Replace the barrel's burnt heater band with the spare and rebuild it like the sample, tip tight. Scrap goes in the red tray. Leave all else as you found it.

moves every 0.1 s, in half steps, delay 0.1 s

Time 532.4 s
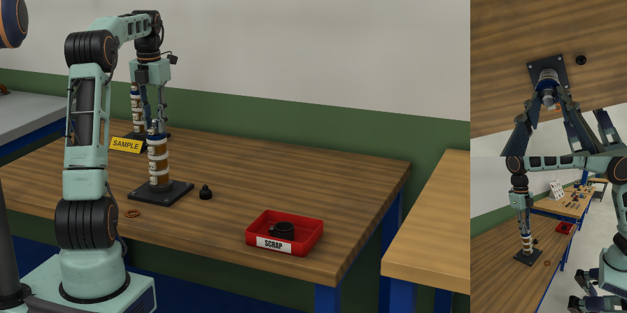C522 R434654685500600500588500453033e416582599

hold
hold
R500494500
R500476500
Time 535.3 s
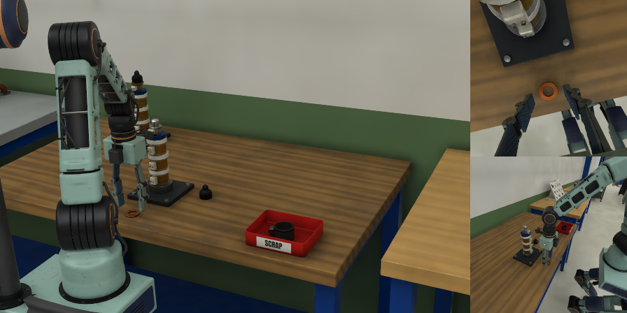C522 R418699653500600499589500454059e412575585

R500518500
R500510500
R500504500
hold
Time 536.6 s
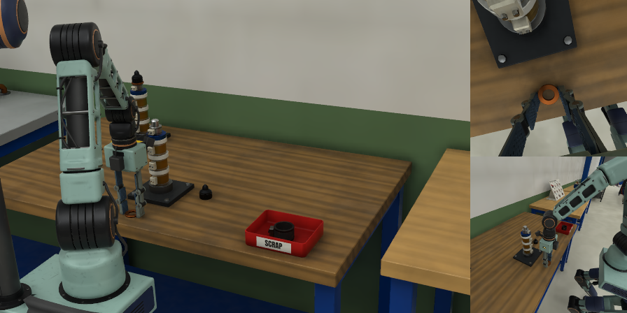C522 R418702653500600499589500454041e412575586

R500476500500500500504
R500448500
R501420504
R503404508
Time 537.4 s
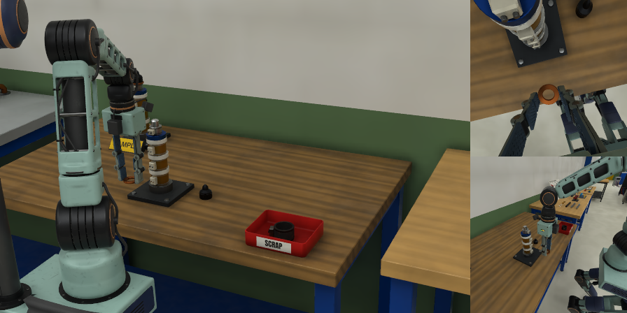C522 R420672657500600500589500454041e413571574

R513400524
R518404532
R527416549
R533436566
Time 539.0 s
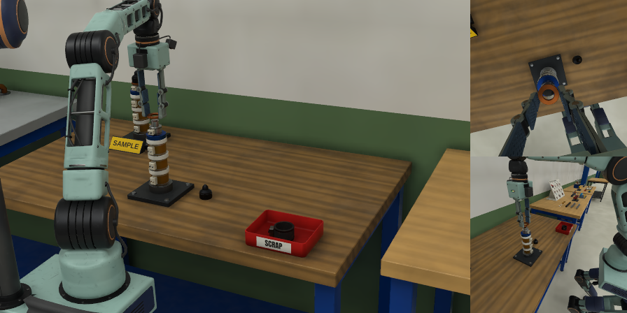C522 R435643685500600499589500454041e417582599

R496502497
hold
R500506500
R500514500
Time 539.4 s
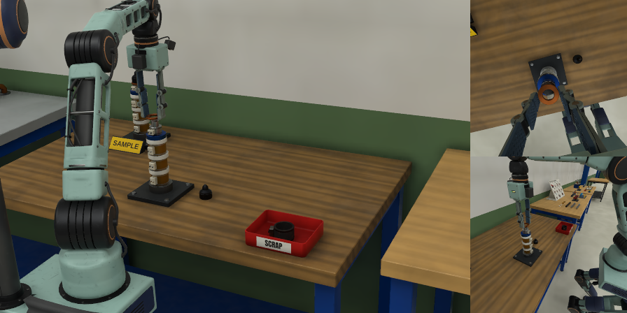C522 R434644684500600499589500454041e416582599

R500518500
R500518500
R498518500
R498518498
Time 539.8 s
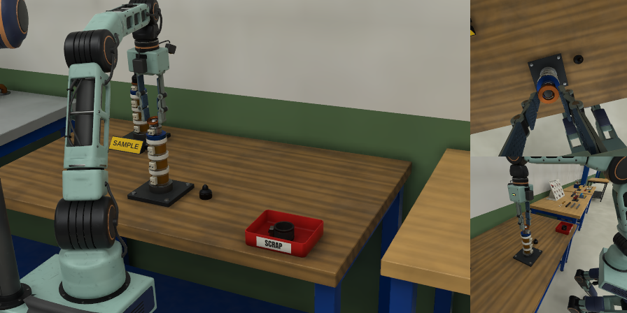C522 R434647685500600500589500454041e416581598

R498516498
hold
hold
hold
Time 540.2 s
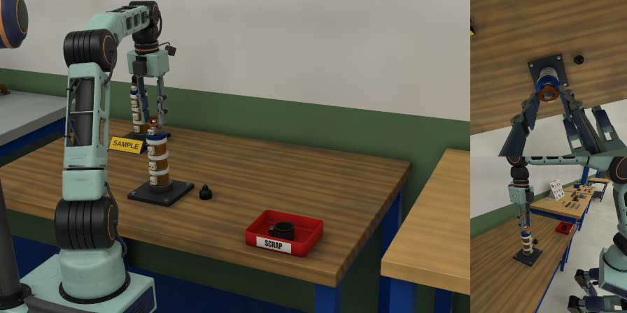C522 R434648684500600500589500454041e416581598

R500500502500500500500
hold
hold
hold
R500500500
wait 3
R500500500500500500517
hold
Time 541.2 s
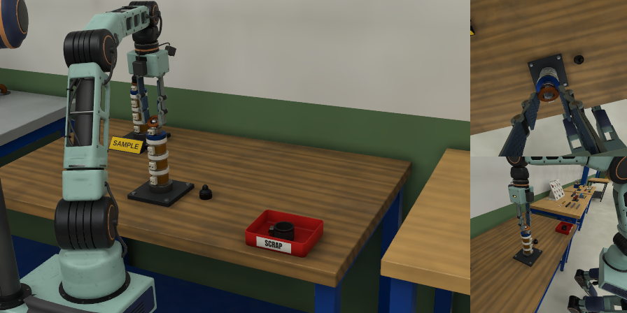C522 R434648684500600500589500454040e416581598

hold
hold
hold
R500496500498496500500
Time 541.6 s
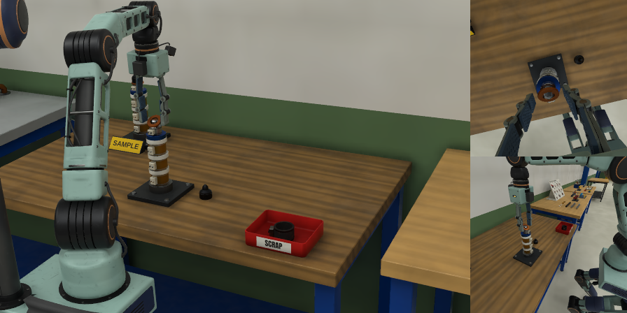C522 R434648684500600500589500454058e416581598

R500490500498486500500
R504482499498476500500
R512470496500470500500
R525472493500466500500
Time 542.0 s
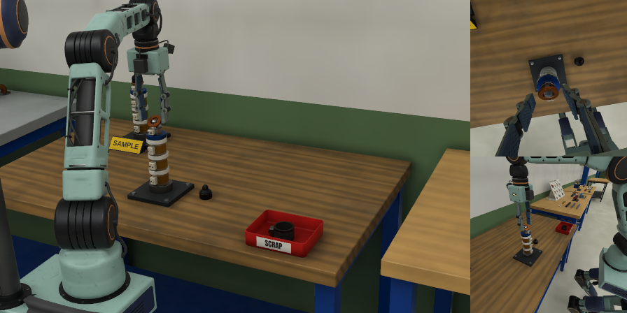C522 R435645684500600499594500465058e417582599

R539482489500464500500
R549498487500464500500
R559510486500464500500
R562522484500464500500
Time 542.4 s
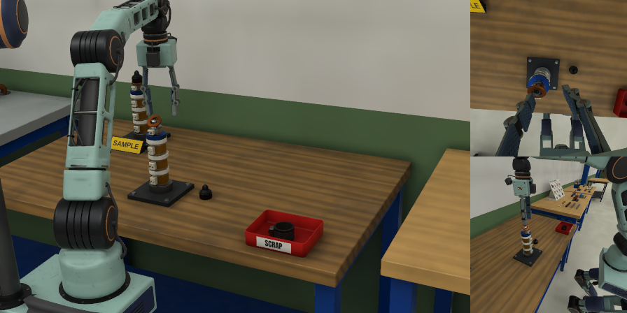C522 R444642682500600499600500492058e422581597

R561532486500464500500
R549536487500464500500
R535538491500466498500
R527542492500464498500
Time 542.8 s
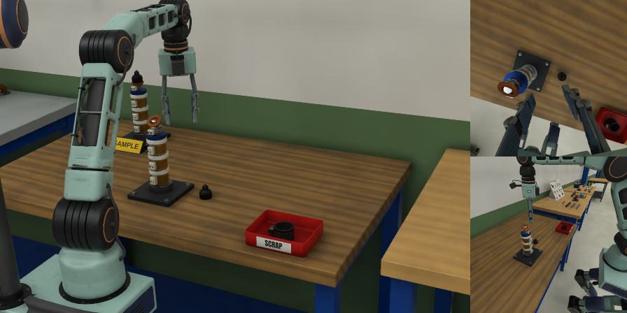C522 R455649679499600499598501519058e426581596

R523548493500464500500
R523556493500466500500
R521562493500464500500
R520566495500464500500
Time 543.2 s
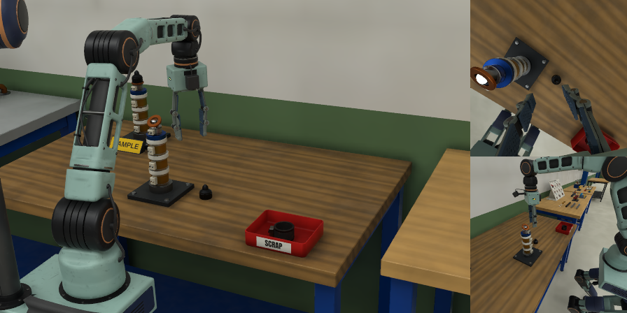C522 R461660677499600499590501545058e429582596

R520568495500464498500
R518564496500464498500
R515560494500466500500
R515558494500468500500
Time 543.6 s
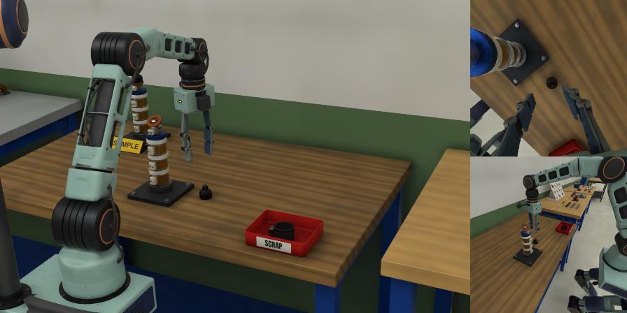C522 R464675676500600499574501568058e432584598

R512560496500470500500
R508550499500476500500
R502536500500482500500
R500518500502490500500
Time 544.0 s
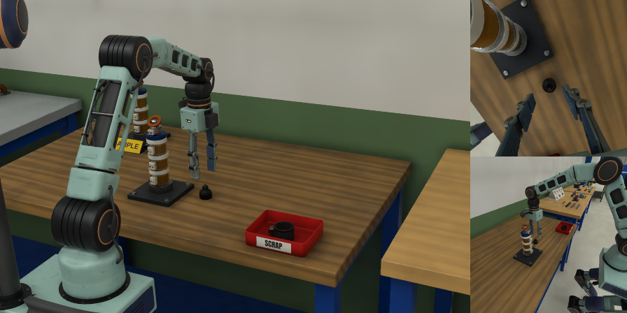C522 R467686676499600499559502581058e435586600

hold
hold
hold
R500504500500500500495
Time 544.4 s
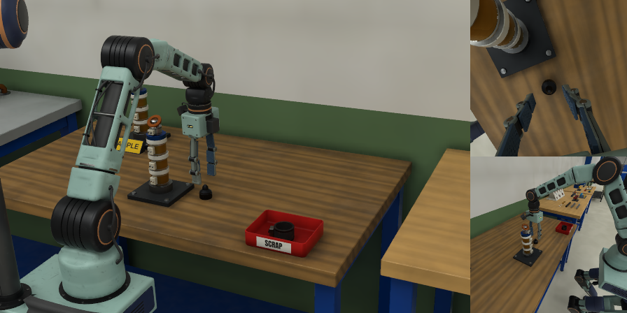C522 R467688676499600499556501583058e435586600

R500530500
R500556500
R500560500
R500546500
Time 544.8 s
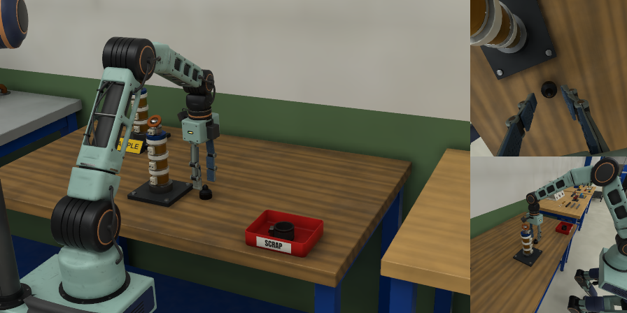C522 R467696675499600499556501583053e437588603

R500526500
hold
R500500500
R500500500500500500475
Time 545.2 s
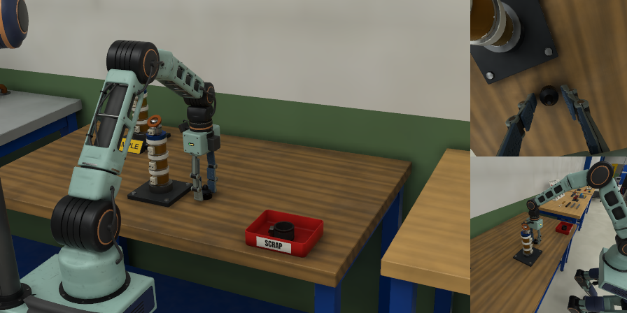C522 R467701676499600499556501583053e437589604

hold
hold
hold
hold
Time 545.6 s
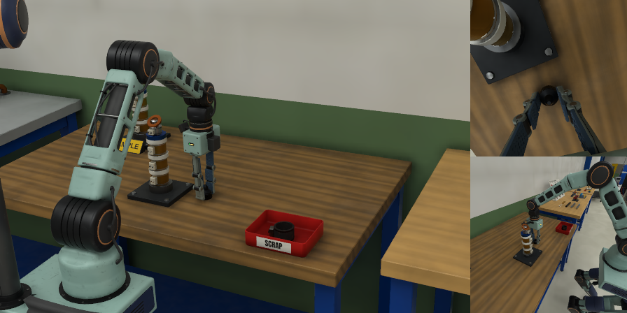C522 R467701676499600499556501583033e437589604

hold
R500494500500498500492
R500474500500492500500
R500448500500486500500
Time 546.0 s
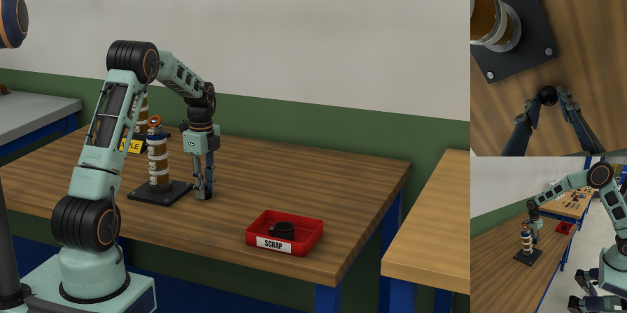C522 R467699676499600499554501584033e437589604

R496426501500480500500
R492418501500476500500
R492428503500470500500
R492446503500466500500
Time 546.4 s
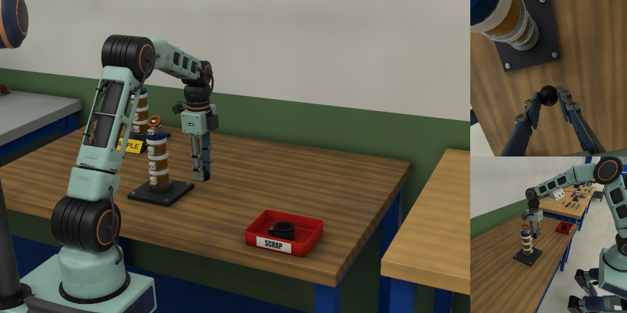C522 R466683676500600500538501593033e436585598

R490450503498464500500
R488442504500464500500
R488440504500464500500
R488440504500462500500
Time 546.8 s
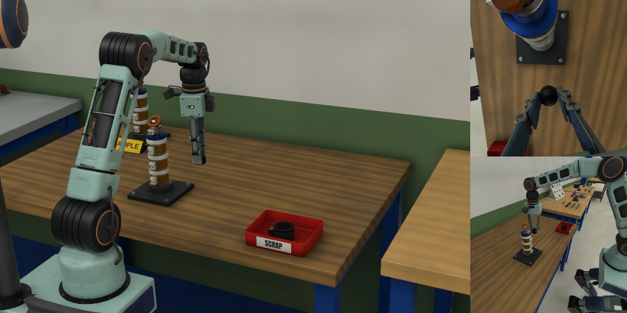C522 R463671677500600499511501599033e435583596

R486440504500464500500
R488440504500464500500
R486442504500464500500
R486448504500464500500
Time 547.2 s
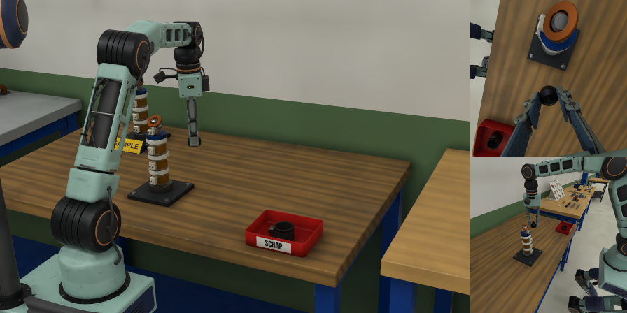C522 R461658677500600499483501599033e434582594

R484454504500464500500
R482460504500464500500
R481468507500464500500
R479472507498464500500
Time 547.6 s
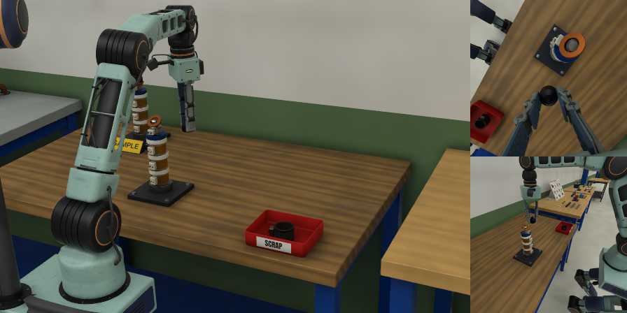C522 R457649678500600500457500590033e434581594

R467470510498464500500
R455468514500464500500
R448472515500464500500
R448482515500464502500
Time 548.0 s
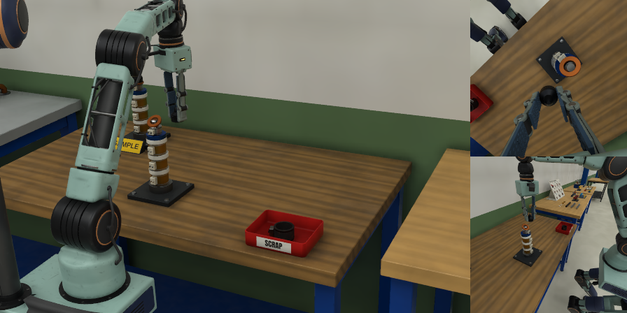C522 R448643681500600499434501575033e432582596

R448492517500466502500
R452498515500468500500
R461500511500476500500
R475500507500484500500
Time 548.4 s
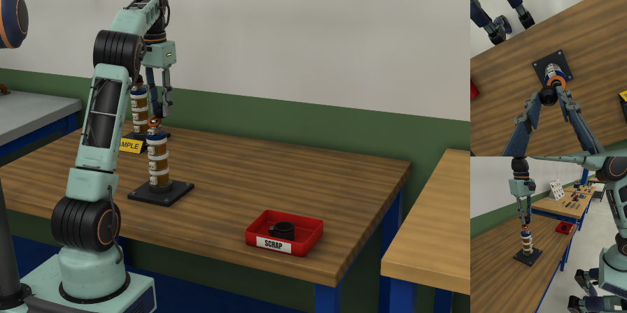C522 R438642684500600499418501558033e430583598

R480500505500488502500
R482500504500490502500
R490500503
hold
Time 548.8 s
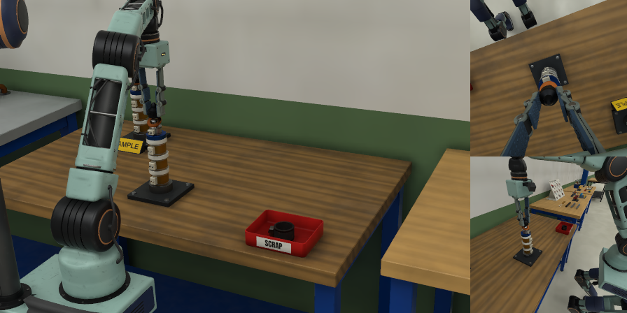C522 R434642685499600499414500552033e429583599

hold
R500506500
R500512500e492496497
R500516498e492498497
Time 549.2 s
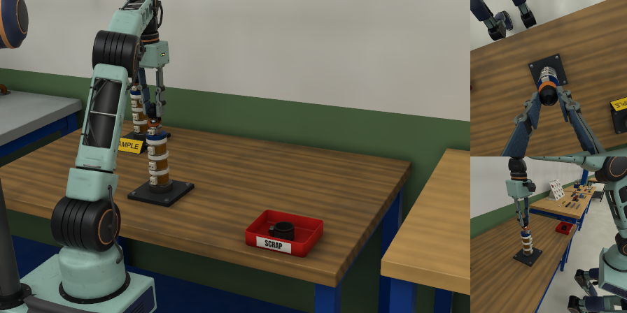C522 R435642685499600500414500552033e429583598

R500522498
R502516500
R500510500
R500506500
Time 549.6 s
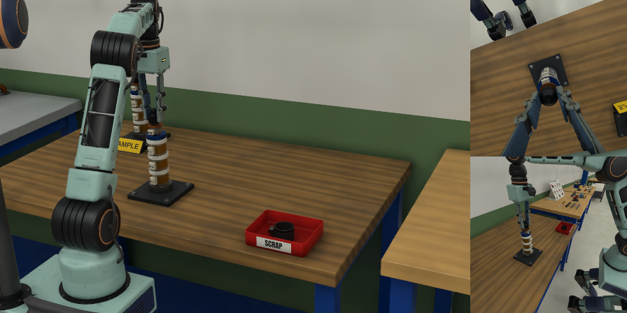C522 R435646685499600499414500552033e429583598

hold
hold
R500504500500522500500
R500504500500550500500
R500504500500576500500
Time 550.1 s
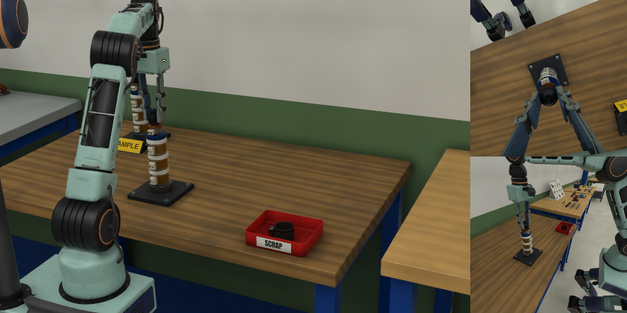C522 R435646685499600499421500561033e428583598

R500504500500596500500
R500504500500606498500
R500504500500606498500
R500504500500606500500
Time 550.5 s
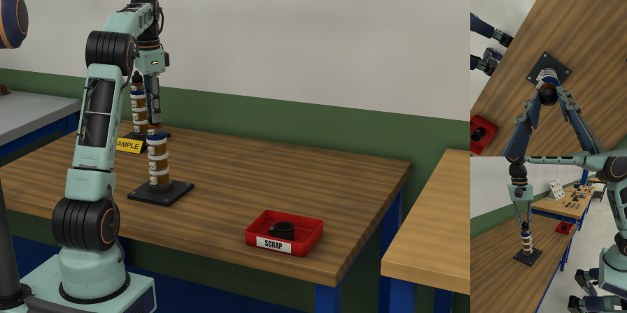C522 R435646685499600499479501598033e425583599

R500504498500608500500
R500504498500606500500
R500504498500608500500
R500504498500608500500
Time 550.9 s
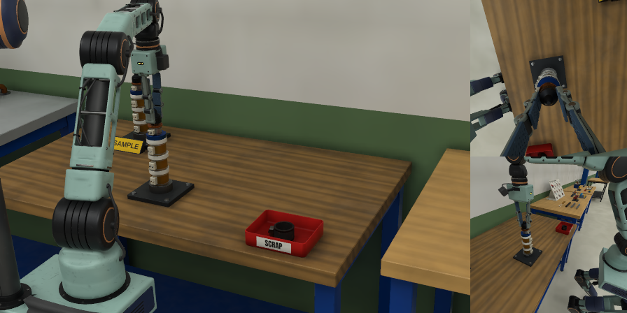C522 R435646685499600499555501583033e423582599

R500504498500606500500
R500504498500606500500
R500504498500608500500
R500504498500608500500
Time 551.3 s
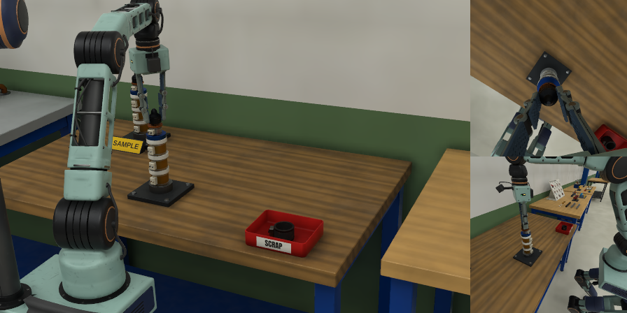C522 R435646685499600499598501519033e420582599

R500504498500606500500
R500504498500606500500
R500504498500608500500
R500504498500606500500
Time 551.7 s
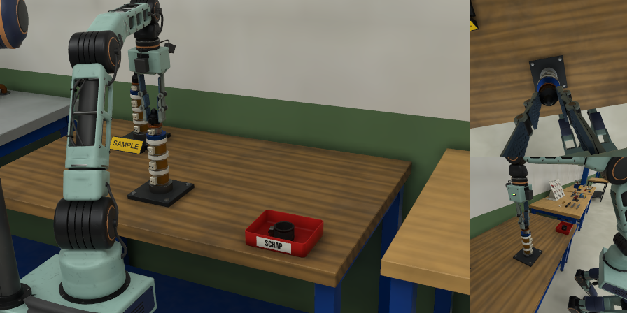C522 R435646685500600499582500443033e417582600

R500504498500606500500
R500504498500608500500
R500504498500608500500
R500504498500608500500
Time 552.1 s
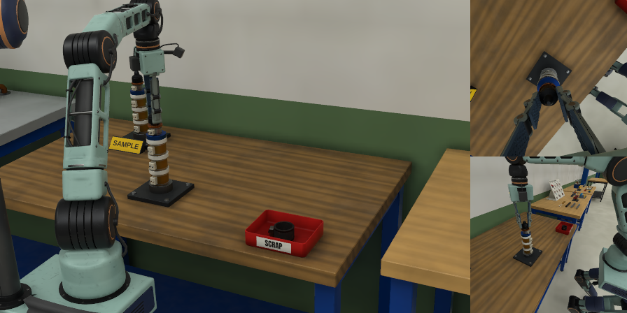C522 R435646685500600499518499402033e414583600

R500504498500606500500e478502505
R500504498500606500500
R500504498500608500500
R500504498500608500500
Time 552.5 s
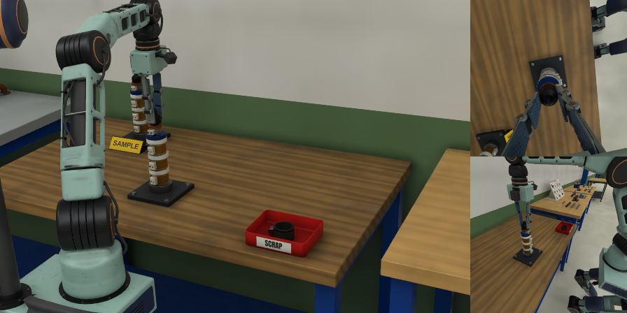C522 R435646685500600499443499418033e411583601

R500504498500608500500
R500504498500606500500
R500504498500600500500
R500504500500562500500
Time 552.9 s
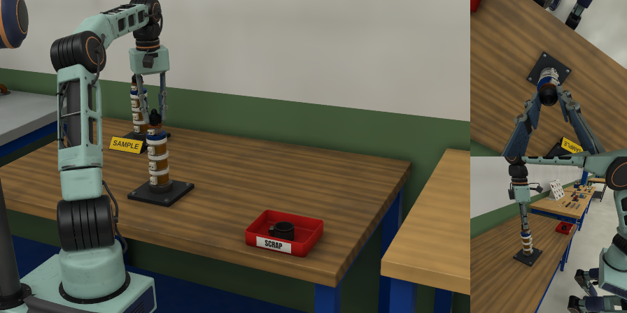C522 R435647685500600499401499483033e407584602

R500502500500524500500
hold
hold
R500500500
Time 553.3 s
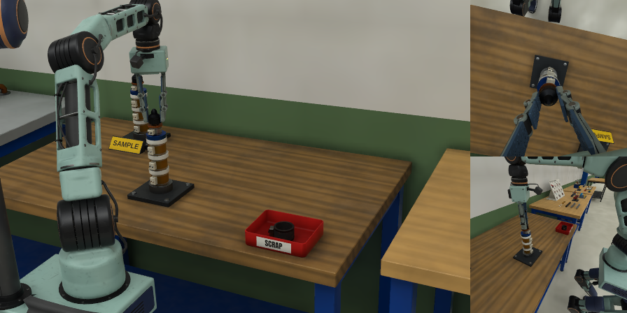C522 R435647685500600499400500502033e407584603

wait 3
R500502500500494500511
R500504500500480500500
R500504500500444500500
R502500498500410500500
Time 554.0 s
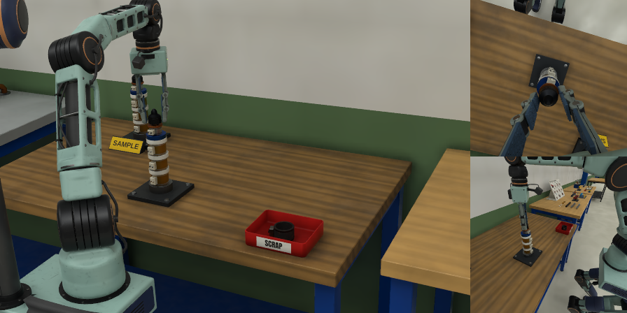C522 R434647685500600499402499481044e408584602

R502498498500394500500
R500500500500390500500
R500500502500388500500
R500500500500388500500
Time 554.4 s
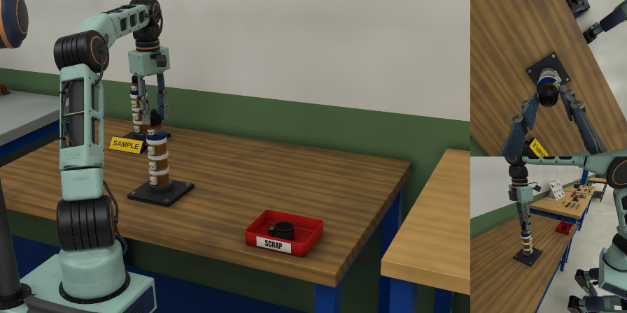C522 R435647685500600499446499416044e411583601

R500500500500390500500
R500500500500388500500
R500500500500388500500
R500498500500388500500
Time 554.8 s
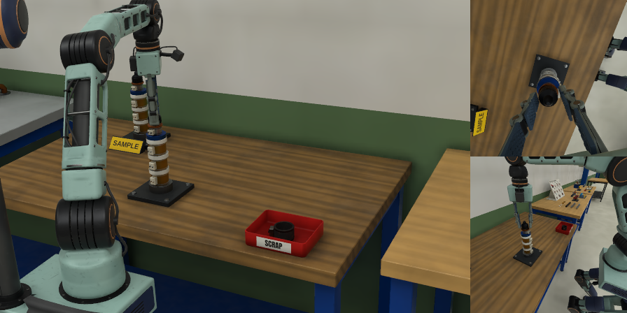C522 R435647685500600499527499404044e415582600

R500498500500388500500
R500500500500390500500
R500500500498390500500
R500500500498388500500
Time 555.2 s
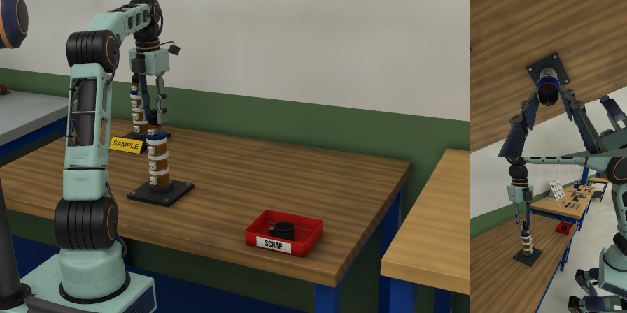C522 R435647685500600499590500456044e418582599

R500500500500390500500
R500500500500390500500
R500500500500390500500
R500502500500390500500
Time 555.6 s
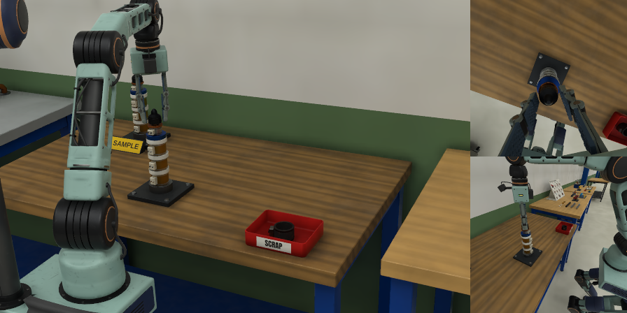C522 R435647685500600499593501536044e421582599

R500500500500388500500
R500500500500390500500
R500500500500390500500
R500500500500388500500
